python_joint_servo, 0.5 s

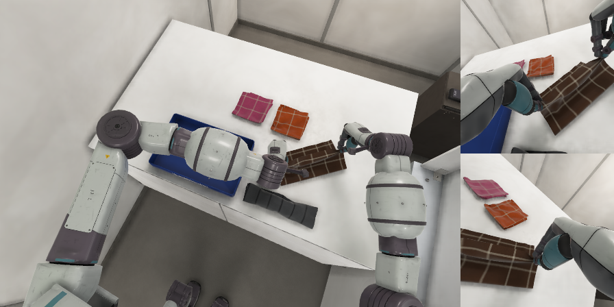R joints 96 39 -57 69 74 -68 -3, 926 -265 896, -13 5 -99, 89 45 -10, 0, tips 17 49 153, 25 62 154, 9 56 78. L joints 118 22 -99 102 50 -82 115, 767 -77 892, 4 -20 -98, -90 -43 5, 0, tips 21 -48 154, 27 -64 155, 9 -56 78. Torso joints 405. Base. Camera 404 -83 1847, 30 20 -93, 45 -89 -4
right.servo_j([1.684, 0.678, -0.997, 1.203, 1.294, -1.190, -0.049])
right.gripper.move(0.000)
right.move_thumb(0.017, 0.049, 0.153)
right.move_index(0.025, 0.062, 0.154)
right.move_middle(0.009, 0.056, 0.078)
left.servo_j([2.055, 0.389, -1.728, 1.780, 0.874, -1.436, 2.008])
left.gripper.move(0.000)
left.move_thumb(0.021, -0.048, 0.154)
left.move_index(0.027, -0.064, 0.155)
left.move_middle(0.009, -0.056, 0.078)
torso.move(0.405)
base.move(0.000, 0.000, 0.000)

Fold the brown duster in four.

right.servo_j([1.692, 0.643, -0.999, 1.137, 1.311, -1.202, -0.091])
right.move_thumb(0.023, 0.062, 0.149)
right.move_index(0.027, 0.050, 0.150)
right.move_middle(0.009, 0.056, 0.079)
left.servo_j([2.048, 0.390, -1.732, 1.752, 0.885, -1.416, 2.004])
left.move_thumb(0.023, -0.065, 0.149)
left.move_index(0.028, -0.048, 0.149)
